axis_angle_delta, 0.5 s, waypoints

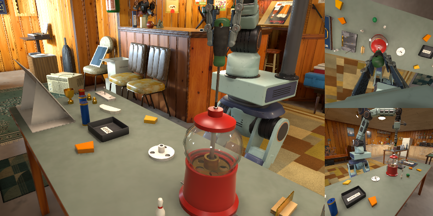R 458 278 444, 0 -1 -100, 57 -82 0, 30. Base. Camera 864 665 486, -51 -78 -36, -84 55 0

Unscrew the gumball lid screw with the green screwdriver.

position: 0.1 0.1 -0.4; rotation: 0.00 0.00 1.00 64.3; gripper: 0.0
base: 0.0 0.0 0.0
